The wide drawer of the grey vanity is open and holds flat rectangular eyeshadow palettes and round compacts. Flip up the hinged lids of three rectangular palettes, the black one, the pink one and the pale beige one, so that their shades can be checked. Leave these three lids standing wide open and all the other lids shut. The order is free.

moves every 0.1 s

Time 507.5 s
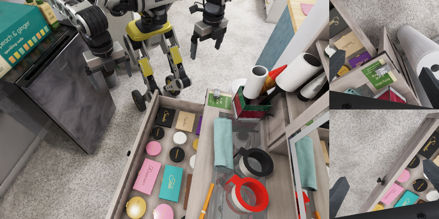C556 R452617358500600500586500550110e403560410 L537617396500600500586500550110e575577455

hold
hold
R498499500
R494499499500501499500
R490499498499503499500
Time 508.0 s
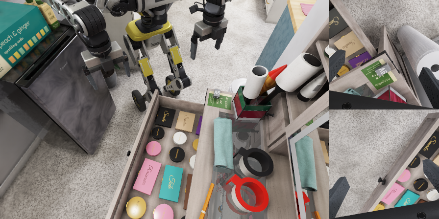C556 R450617357501600500587499549110e402560411 L537617396500600500586500550110e575577455

R486498498499503499500
R483498499499503499500e489503508
R480498499499504498500e487504510
R478499499499505498500e485507510
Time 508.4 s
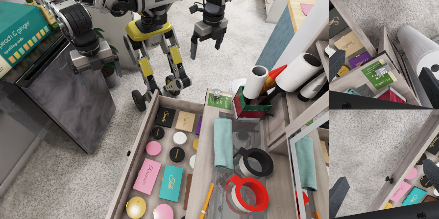C556 R442616357503600498590498544110e397562414 L537617396500600500586500550110e575577455

R476501500499505497500e483511510
R476503501499505496500e481514511
R476505501500505496500e482516511
R478508502500505496500e483518510
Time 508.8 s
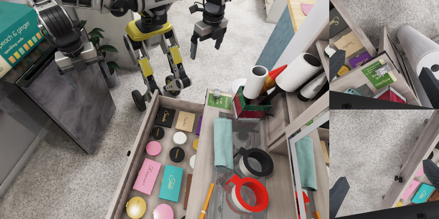C556 R432617357509600497592493537110e389568419 L537617396500600500586500550110e575577455

R480511503500504495500e483522509
R484514504501503494500e485524507
R489517503502502494500e487528505
R495519503502500494500
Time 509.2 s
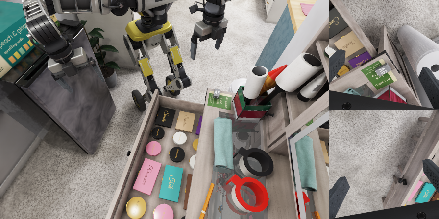C556 R426624358518598498593483534110e382579422 L537617396500600500586500550110e575577455

R501520503502499494500e493531500
R508520502501497494500e497531496
R515519500501495493500e500532492
R522518500501494494500e505532489
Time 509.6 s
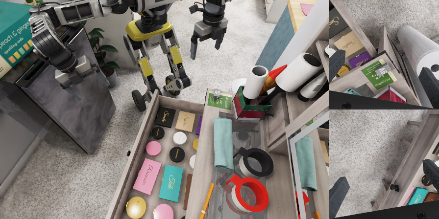C556 R430632359528596501589473538110e380593420 L537617396500600500586500550110e575577455

R528516499501492495500e509531485
R534512499500490495500e514526481
R539508498499489496500e518522479
R542504499498488497500e520519479
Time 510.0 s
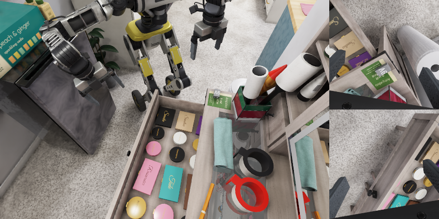C556 R446637358534594506580468551110e386605413 L537617396500600500586500550110e575577455

R544501500498486498500e523511477
R544499502498485499500e525508477
R543496504497485501500e527504477
R541494506497484502500e526498479
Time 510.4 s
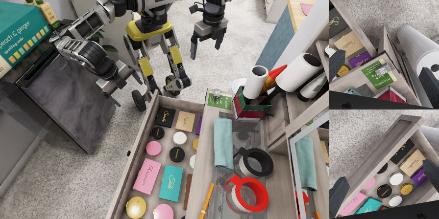C556 R465636360531594510566471569110e397609403 L537617396500600500586500550110e575577455

R539493507497484503500e526492480
R535493508496484504500e527490481
R530492508496485505500e525488484
R526492508496486506500e524486486
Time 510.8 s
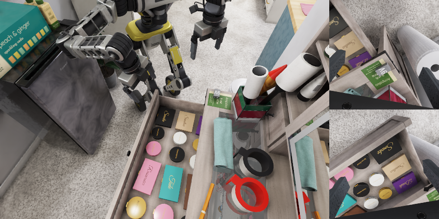C556 R479633364522597511549479584110e409605395 L537617396500600500586500550110e575577455

R523492507496487507500e522482488
R519491506495488507500e520481490
R516490505495490506500e518484492
R513491504495491506500e516485495
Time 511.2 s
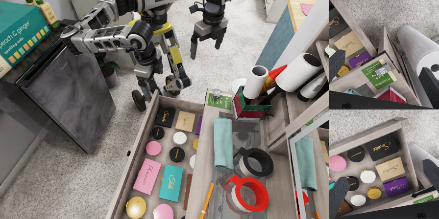C556 R488629366511599507536490593110e418597390 L537616396500600500586500550110e575577455

R510493503496492506500e514484496
R508493502496494506500e512486497
R506493502496495505500e510487498
R504495502497496503500e506492499
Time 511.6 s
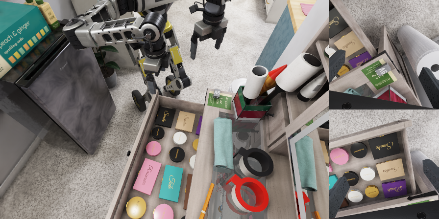C556 R490626367502600502528498596110e423591389 L537616396500600500586500550110e575577455

R503497501498498502500e506493499
R502498500499499502500
hold
hold
hold
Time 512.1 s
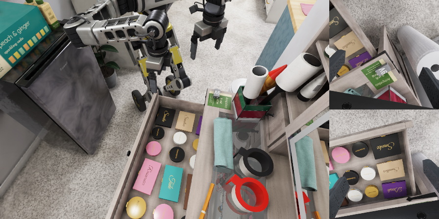C556 R491625367500600500526500597110e425589389 L537617396500600500586500550110e575577455

R500502500 L500502500
R500508500e499508500 L500508500e500508500
R500516500e500516500 L500516500e500516500
R500522500e499521500 L500522500e500521500
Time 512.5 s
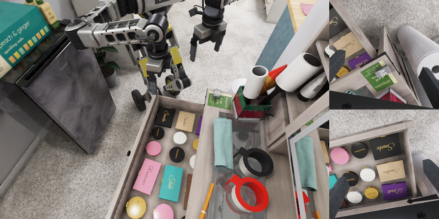C556 R491629367500600500526500597110e425593389 L537620396500600500586500550110e575581455

R500525500e499523500 L500525500e501523500
R500524500e499523500 L500524500e501523500
R500521500e499521500 L500521500e500521500
R500519500e500520500 L500519500e500520500
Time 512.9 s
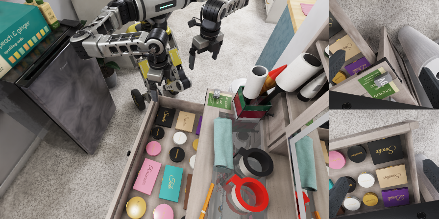C556 R491640367500600500526500597110e425602389 L537631396500600500586500550110e576591455

R500519500e500519500 L500519500e500519500
R500519500e500519500 L500519500e500519500
R500519500e500519500 L500519500e500519500
R500519500e500519500 L500519500e500519500
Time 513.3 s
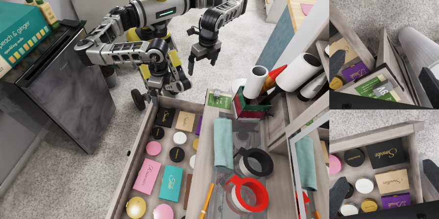C556 R491648367500600500526500597110e425611389 L537639396500600500586500550110e576599455

R500518500e500519500 L500518500e500518500
R500516500e500518500 L500517500e500517500
R500512500e500515500 L500512500e499515500
R500506500e500509500 L500506500e498509500
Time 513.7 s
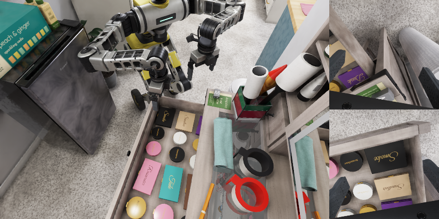C556 R491654367500600500526500597110e425618389 L537646396500600500586500550110e575607455

hold
R500500500
hold
hold
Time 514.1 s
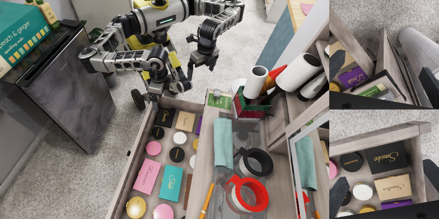C556 R491655367500600500526500597110e425619389 L537647396500600500586500550110e575607455

R515517495498500494460
R531532491497500489460
R537539490497500488462
R537538490496500487500
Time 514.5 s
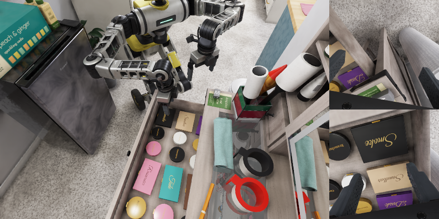C556 R504668364514599496526500597061e428625388 L537647396500600500586500550110e575607455

R537538489496500487500
R535537490497500488500
R524533493498500492500e509515499
R512529496
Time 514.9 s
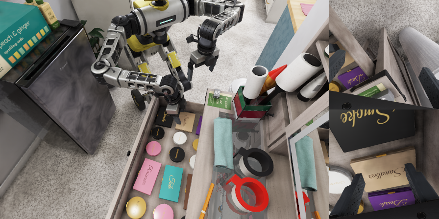C556 R515682361527596493526499597061e432633387 L537647396500600500586500550110e575607455

R505519498
R502511500
R500507500
R499507501
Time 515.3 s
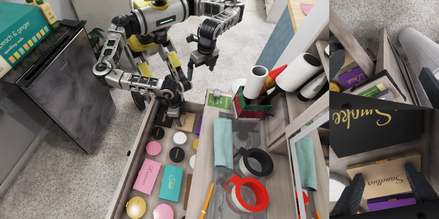C556 R517687360528596492526500597061e433636387 L537646396500600500586500550110e575607455

R495508501500499500500
R490508501
R486508502
R485508502
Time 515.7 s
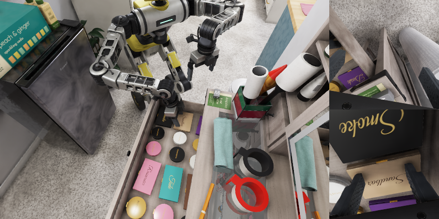C556 R514687361530595492525500597061e429636388 L537647396500600500586500550110e575608455

R485508501
R486508501501499502500
R490508501
R494508501
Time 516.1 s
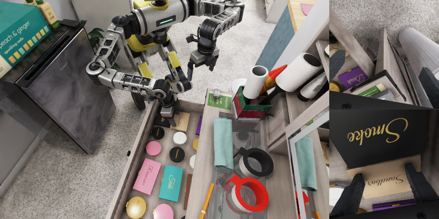C556 R510687361530595492524500597061e426636389 L537647396500600500586500550110e575608455

hold
hold
R497500501
R496494501
R498493501500500500500
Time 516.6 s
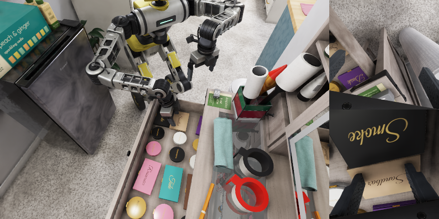C556 R509686361528596493524500597061e425635389 L537647396500600500586500550110e575608455

R497495501
R497499501
R497499501500499500540
R498500501500499500540
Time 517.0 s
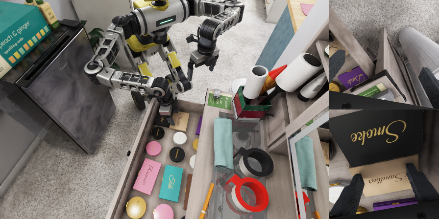C556 R508685361529595493524500597078e424635389 L537647396500600500586500550110e575608455

R499500500500500500532
hold
hold
hold
R500501500
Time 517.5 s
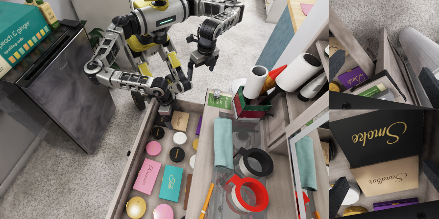C556 R508685361529595493524500597110e424635389 L537647396500600500586500550110e575608455

R500504500
R500508500
R500508500
R500506500
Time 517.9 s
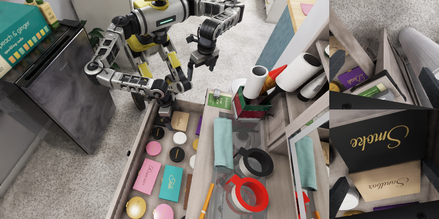C556 R508688361529596493524500597110e424636389 L537647396500600500586500550110e575608455

R501503500
hold
R500500500
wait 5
R500500500500500500480
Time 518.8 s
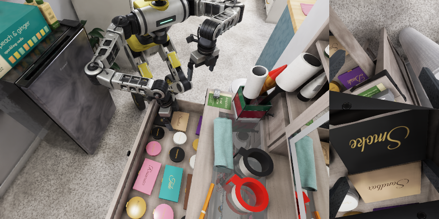C556 R508688361529596493524500597110e424636389 L537647396500600500586500550110e575608455

hold
hold
hold
R500499500500500501500
R500498500501502503500
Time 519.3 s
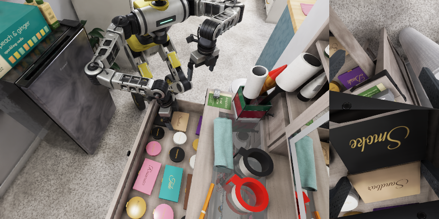C556 R508688361528596493524500597104e424636389 L537647396500600500586500550110e575608455

R499497501501503504500
R497498501
R497499501500501501500
R496500501
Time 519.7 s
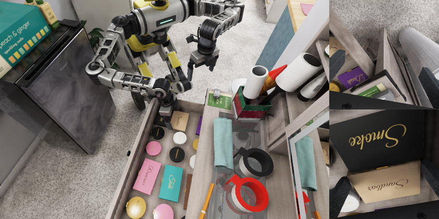C556 R507687362525597493526500596104e425635389 L537647396500600500586500550110e575608455

R494500501
R494499501501501503500
R495498500503502508500
R496496500504502512500
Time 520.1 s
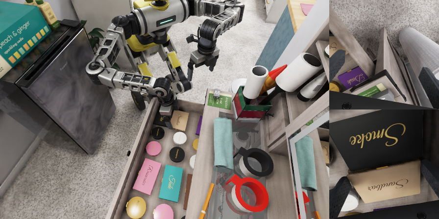C556 R507687362522597494525500597104e427635388 L537647396500600500586500550110e575608455

R496494500504502513500e522489495
R496496500503502509500
R495499500501502505500
hold
